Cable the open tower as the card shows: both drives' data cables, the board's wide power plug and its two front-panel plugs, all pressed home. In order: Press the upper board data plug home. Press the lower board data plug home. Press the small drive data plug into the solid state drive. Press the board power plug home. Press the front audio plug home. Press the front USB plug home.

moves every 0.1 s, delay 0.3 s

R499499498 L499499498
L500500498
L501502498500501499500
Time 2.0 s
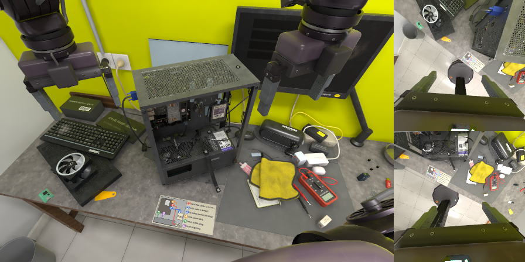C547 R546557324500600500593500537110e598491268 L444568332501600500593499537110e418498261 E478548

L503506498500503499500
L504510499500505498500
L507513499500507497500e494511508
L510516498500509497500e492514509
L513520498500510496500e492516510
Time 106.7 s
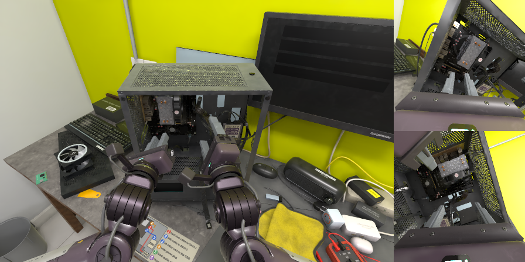C537 R508574355479492597522403497072e591610271 L477584357511507599590457493023e399601267 E500538

R499497508505495499500
R500498503
R500499500
hold
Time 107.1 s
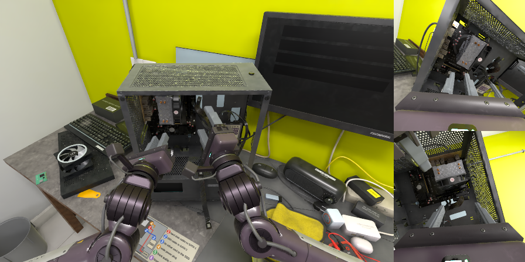C537 R507571361470483594519403489072e597605272 L477584357511507599590457493023e398601267 E500538

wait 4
R499499499
hold
hold
hold
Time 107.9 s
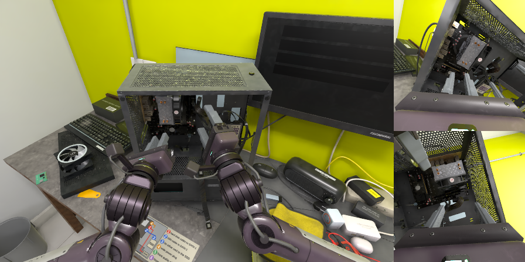C537 R507571362469482593519403488072e597605272 L477584357511507599590457493023e398601267 E500538

R498497507501500499496
R496495515502501497500
R495495518502501497500
R495496517501501497500
R496496514501500498500
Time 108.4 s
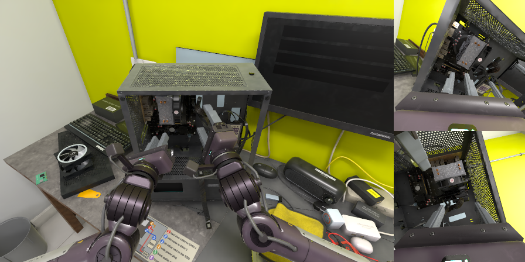C537 R506570364469482593518402487072e596605274 L477584357511507599590457493023e398601267 E500538

R497496511501500499500
R497497509
R497498507
R499498503
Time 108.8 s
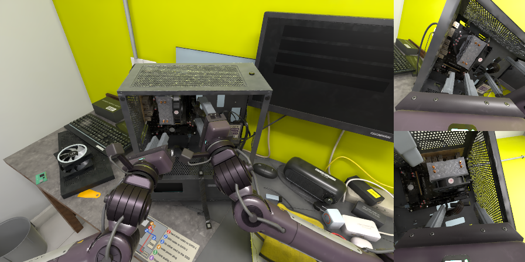C537 R504568372469481593514402485068e593603278 L477584357511507599590457493023e398601267 E500538

R500499500
hold
R500500500500500500460
R500499500500500500460
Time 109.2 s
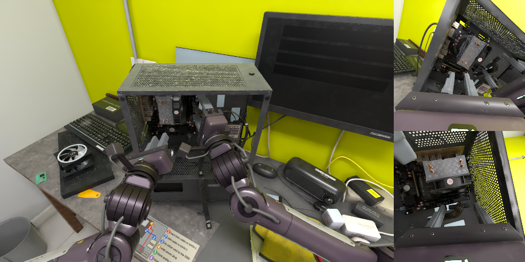C537 R503568374469481593514402485068e592603279 L477584357511507599590457493023e398601267 E500538

R500499499501500500460
R500499499501500500460
R500500499500500500460
R501500499500500500490
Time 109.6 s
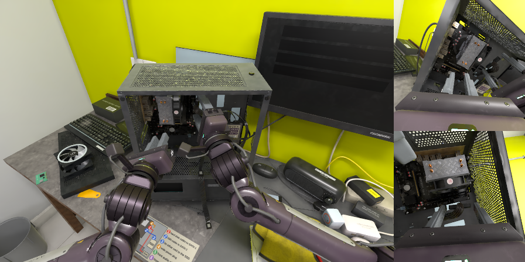C537 R503568374469482593514402485059e591603279 L477584357511507599590457493023e398601267 E500538

R501499499500500500490
R501499499500500500490
hold
hold
R501500499
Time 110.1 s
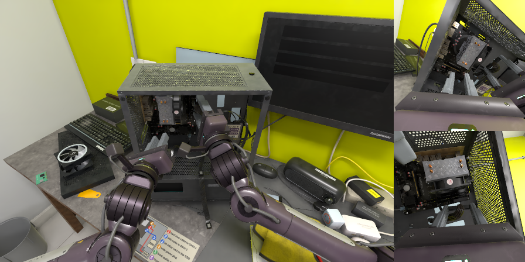C537 R503568374469481593514402485051e592603279 L477584357511507599590457493023e398601267 E500538

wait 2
R499497508498499498500
R496495517497497495500
R496496520497496494500
R497499521497495493500
R498500520498493493500
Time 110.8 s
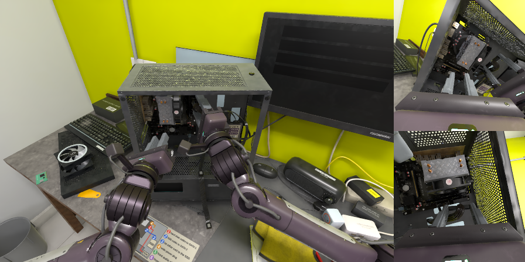C537 R502566378466484593511401487051e592601282 L477584357511507599590457493023e398601268 E500538

R500502519499492494500
R501502516499491496500
R500502513499491497500
R500503510499491498500
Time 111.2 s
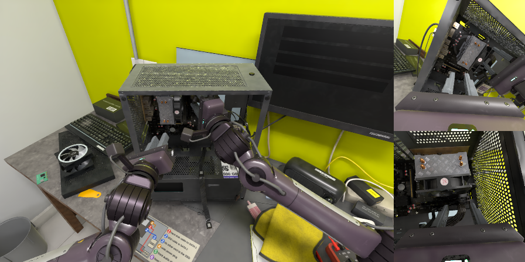C537 R500565386456489589503401489051e594596285 L477584358511507599590457493023e399601268 E500538

R501503508499492499500
R501504506499494499500
R501505505499496500500
R501505504499498500500
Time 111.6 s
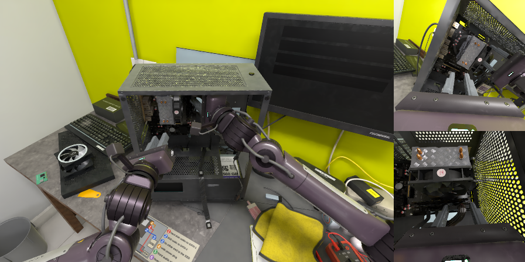C537 R499564389445491583502401490051e596593287 L477584358511507599590457493023e398601268 E500538

R501504503499499500500
hold
hold
hold
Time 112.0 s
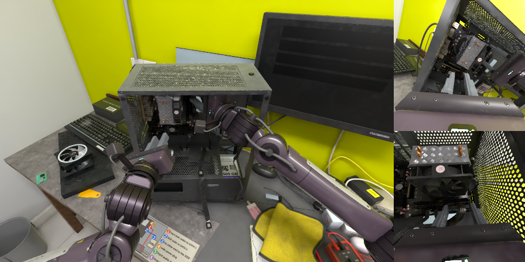C537 R499564390442491581502400491051e596592287 L477584358511507599590457493023e398601268 E500538

hold
R502505503499499498500
R502506505498499497500
R503505506497499498500
R503505506497499498500
R503504506498499498500
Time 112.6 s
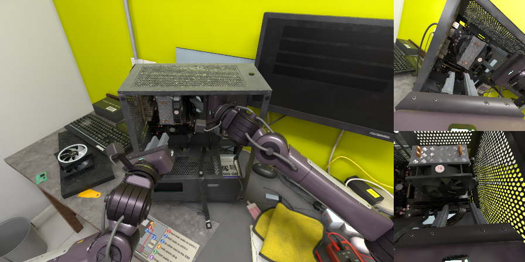C537 R499564391441493580501400491051e596591288 L477584358511507599590457493023e398601268 E500538

R502504506
R502504506499500499500
R502504506
hold
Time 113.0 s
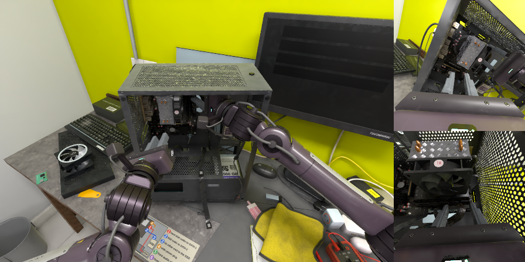C537 R499564392440496580499400494051e596589289 L477584358511507599590457493023e398601268 E500538

hold
hold
hold
R503503505
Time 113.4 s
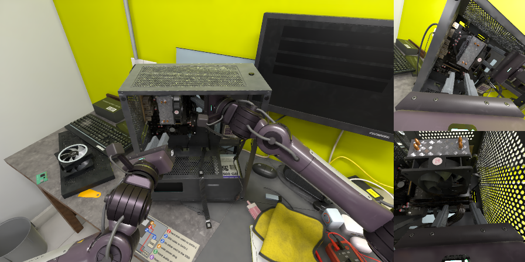C537 R499564393439497579498400495051e596589290 L477584358511507599590457493023e398601268 E500538

hold
R503503505
R503503505
hold
hold
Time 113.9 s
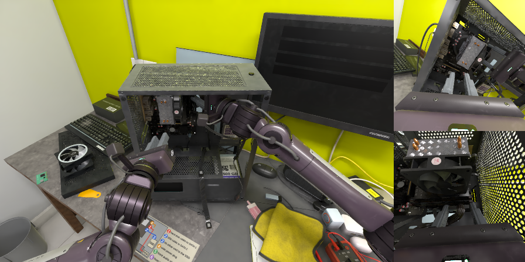C537 R499564393439498579498400496051e596589290 L477584358511507599590457493023e398601268 E500538

R502502503501500500500
R501501501500500500514
R501501501500500500506
hold
hold
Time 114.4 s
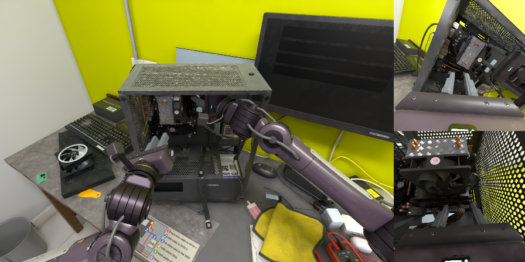C537 R499563393439498579499400496051e596589290 L477584358511507599590457493023e398601268 E500538

R501501501
hold
R500499499502500500500 L499500498500500502500
R500499495506502500500 L495503492501500508500
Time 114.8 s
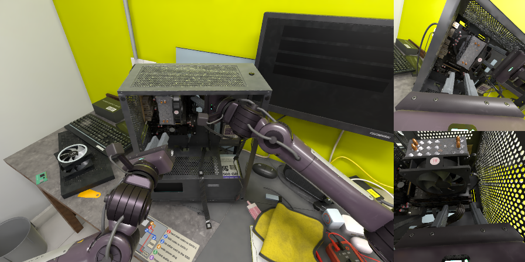C537 R499564393439498580499400497062e596589289 L477584357511507599590457493023e398601267 E500538

R500499491510504500500e501506495 L491507487502501514500
R501498487510506502500 L488508484502502517500
R501497483509507503500 L487508484502502517500
R500497479507509505500 L488509484502502517500e484486490
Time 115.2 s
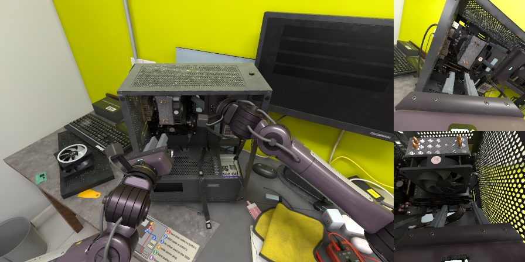C537 R499564391441494581498400491057e596590287 L475585355511507599593465492023e395599265 E500538

R501498475505509506487 L488508484502501517500
R502500469503508508500 L488508484502501518500
R503500464500508510500 L489508484502502518500
R504501459496508509500 L489508484502502517500
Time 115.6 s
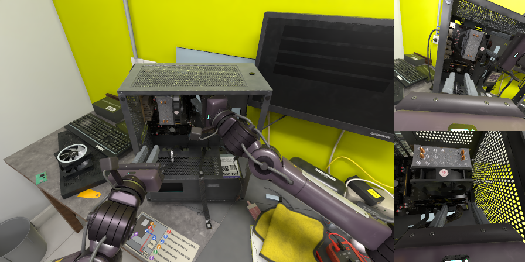C537 R499563384451481585502402480057e595597283 L470589349512507599599491488023e388594259 E500538

R505503456491507507477 L488508485502501517518
R505506460487505506500 L489509487502501517500
R502510466485504506500 L491509490502502517500
R499515474485503507500 L493510494502502517500
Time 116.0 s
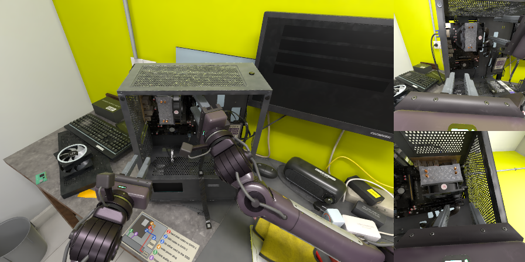C537 R501564368464479591512402482037e593605276 L464592342513508599597518486023e383588253 E500538

R497518481484503508500 L495510497502502518500
R496519484484503509500 L496511499502502518500
R496517484486503509500e481506503 L497510500502503516500
R498510489491502505500e497492514 L499505499502502509500
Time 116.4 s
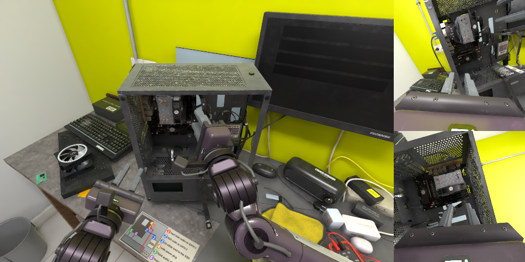C537 R502569355471497596521402503030e586611273 L460597339513508599589544484039e379584250 E500538

Re512478523 L500501499501500503500
Re518471526
Re518468525
Re516467523
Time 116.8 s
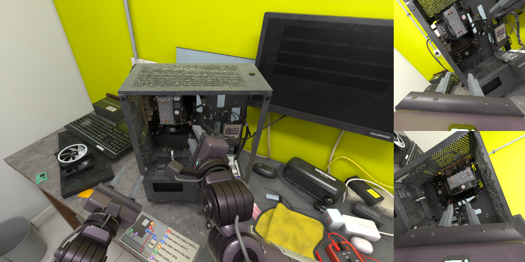C537 R500575350473511596531407519030e585608278 L459600339515508599578560484041e379583249 E500538

Re514467520
Re512467518
Re511466516
Re509466514
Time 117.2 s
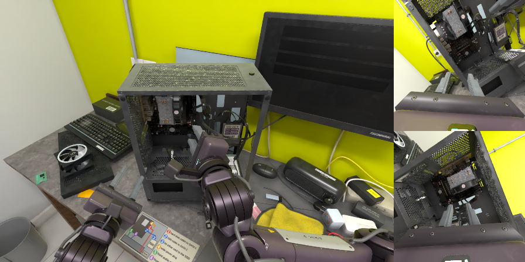C537 R500575350473511596531407519030e591594288 L459600339514508599578560484041e379583249 E500538

Re510455517
R501499498500500500500e508461512 L501499499
Re506470507
Re505471505
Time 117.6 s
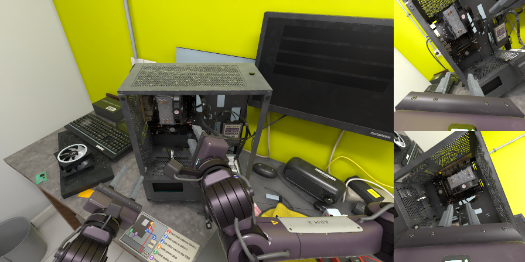C537 R500575350474510596531407519030e595578295 L459600339514508599579560484041e379583249 E500538

Re504473504
Re505475501
Re505478500
Re505481498
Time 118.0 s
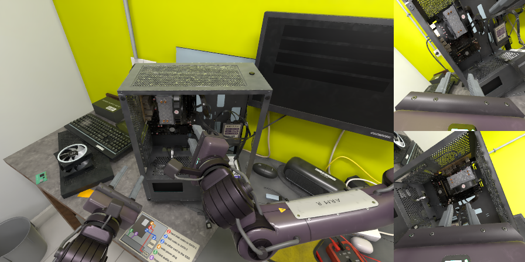C537 R500575350473511596531407519030e596564299 L459600339514508599579560484041e379583249 E500538

Re505484498
Re506487497
R500500498e506488496
Re505490496
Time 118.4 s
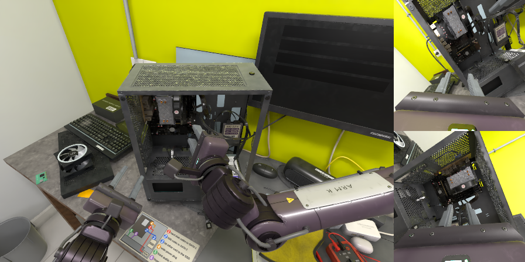C537 R500575350474511596531407519030e598552299 L459600339514508599579560484041e379583249 E500538

Re504492496
R500502497499500501492e504497497 L501500499500500501500
R497508497495502505500e502520500 L499504499501501508500
R495515497490505510500e500544501 L498508500502503514500
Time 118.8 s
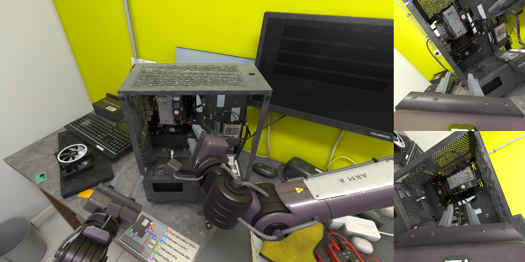C537 R500575350473511596531407519030e599546297 L459600339514508599579560484041e379583249 E500538

R494519499488506512500e496550502 L497510501503503517500
R493518501489507513500e489542503 L497510500503503517500
R492518502490507513500e485537503 L497510500503502517500
R492517502490507513500e485536501 L497510500503502517500
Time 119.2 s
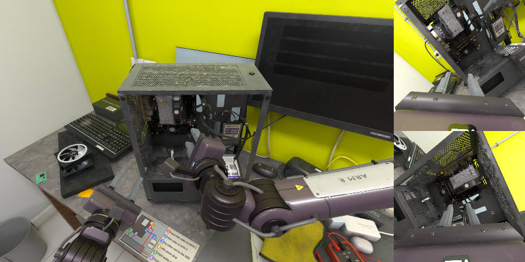C537 R498579350477518596541413526022e599559298 L458603339516508598569571483041e378581248 E500538

R492518502490508513500e484535498 L497511500502503517500
R492518501490508513500e483533497 L497510500502503518500
R492517501490507513500e483533495 L497510500503502518500
R492517502490507513500 L497510500503502517500
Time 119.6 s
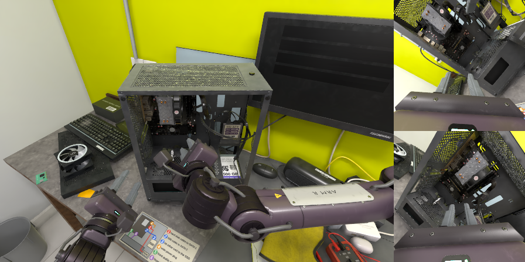C537 R495588351483530594560428534022e592575298 L456608340517508598547587485041e377580248 E500538

R492518502490508513500 L497510500502503517500
R492518503490508513500 L497510500502503517500
R492518506491509512500 L498508499502502513500
R492519508491510511500 L499506499502501509500
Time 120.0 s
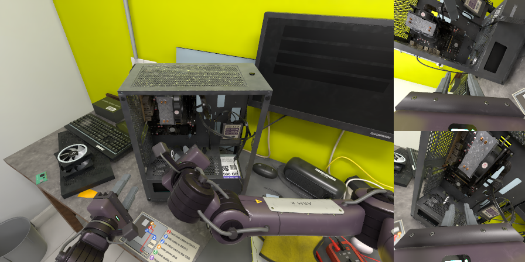C537 R491596353486541590577447536022e584588296 L454613340518509598522597487041e377579247 E500538

R492519510491511510500 L500503500501501506500
R492519511491512510500
R491518512491512510500 L501499499500500501500
R491518511491512510500
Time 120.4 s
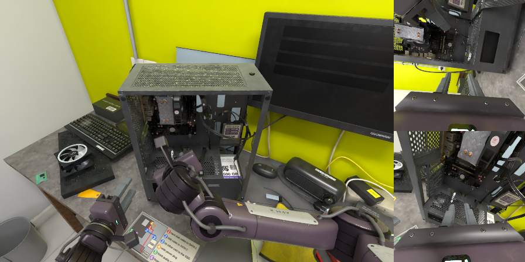C537 R487605356491552585590467530022e574598293 L453616341519510598503599489041e377579247 E500538

R492518511491512511500
R492518511491511510500
R493517510492510509500
R494513508493509508500
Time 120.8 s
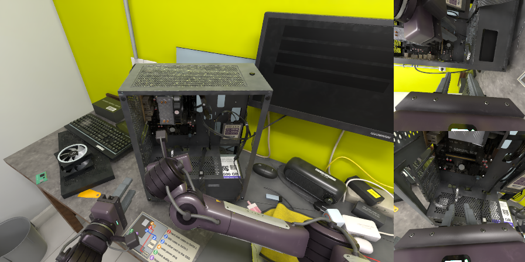C537 R483613362497563578598485516022e562604289 L453616341519511598502599489041e377579247 E500538

R496508505496506505500
R499504502
hold
hold
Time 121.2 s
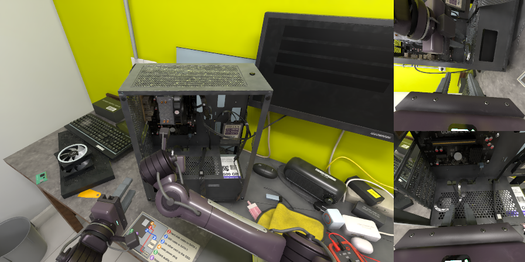C537 R479620366499572570600499502022e552607286 L454616341519511598502599489041e377579247 E500538

hold
hold
R498505505500499500500
R497511511
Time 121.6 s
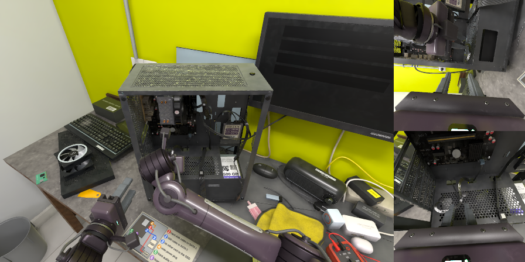C537 R479621367500572570600499501022e552607286 L454616341519511598502599489041e377579247 E500538

R497512510500499500500
R498509508
R500507505
R501506503
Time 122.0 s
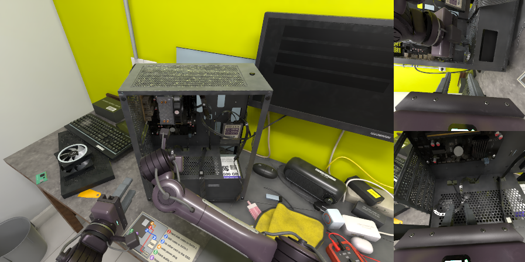C537 R478625371499572569600499502022e549608285 L454616341519511598502599489041e377579247 E500538

hold
R501503500500500500478
hold
hold
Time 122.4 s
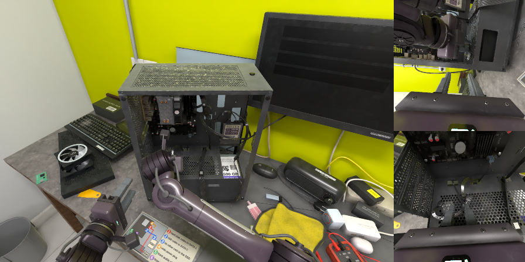C537 R477627373499572570600500503022e548608284 L454616341519510598502599489041e377579248 E500538

hold
hold
hold
hold
hold
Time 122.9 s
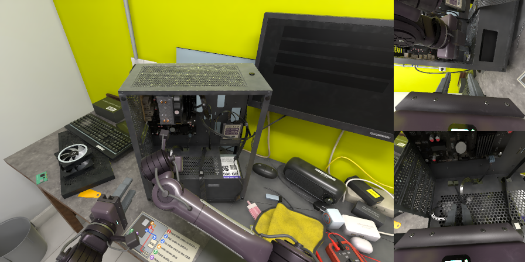C537 R477627373498572570600500503003e548608284 L454616341519510598502599489041e377579248 E500538

hold
hold
R505494500499500500500
R507486499
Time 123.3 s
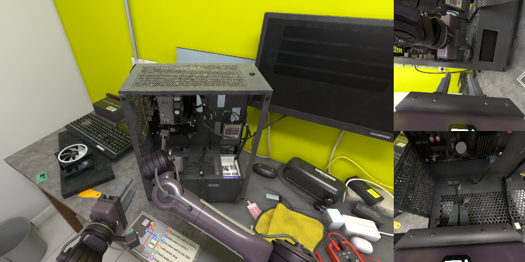C537 R477627373498571570600500503003e548608284 L454616341519510598502599489041e377579248 E500538

R507479498500499501500 L503499500500500499500
R507478497500500502500 L505500501500499497500
R508477498500500502500 L510501504499497492500
R508478499500500502500 L514502507499496488500
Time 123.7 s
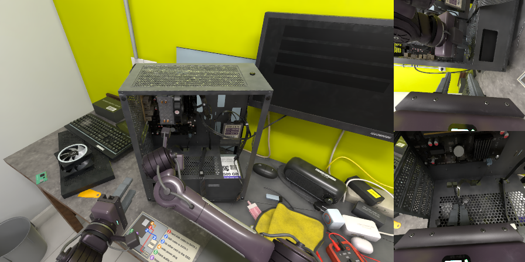C537 R479624372498572569600500503003e549608284 L454616341520511598502599489041e377580247 E500538

R508480499500500502500 L518503509498495486500e516524516
R507482498500500502500 L520504511498494484500
R506485499 L522504511498494483500
R504490499 L521504510498495483500
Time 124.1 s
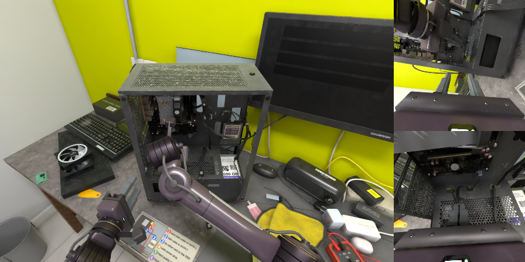C537 R482614372496572569600503503003e551607286 L458617344516510598516598488041e382588252 E500538

R502494498 L519503509498495485500
R501497498 L516503508498496488500
L512502506499497492500
L508500503499498495500
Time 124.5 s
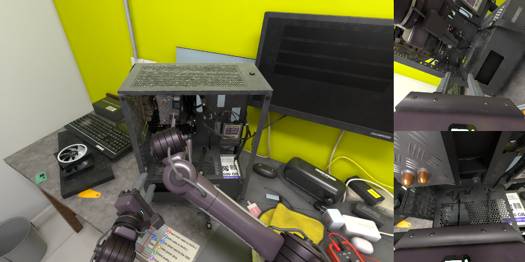C537 R483609372495572569600504503003e551606286 L467619349510509599542590487041e392600257 E500538

hold
hold
L501499499
hold
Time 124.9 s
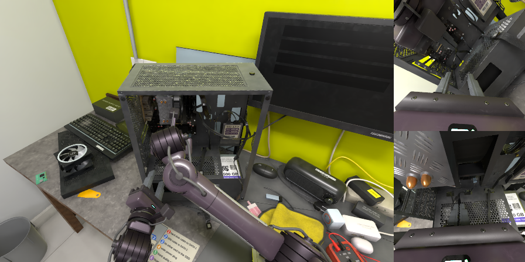C537 R483609372495572569600504503003e551606286 L471620351507510599552584487041e396604259 E500538

hold
hold
hold
R502499499
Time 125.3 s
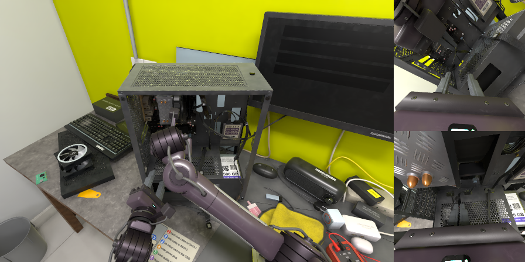C537 R483609372495572569600504503003e551606287 L471620352507511599552584487041e396604259 E500538

hold
hold
hold
hold
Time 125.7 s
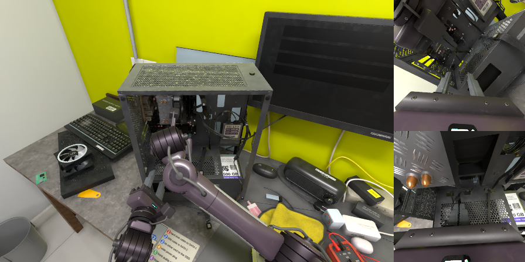C537 R484609372495572569600504503003e551606286 L471620352508511599552584487041e396604259 E500538

hold
Re503501499
hold
Re504502499
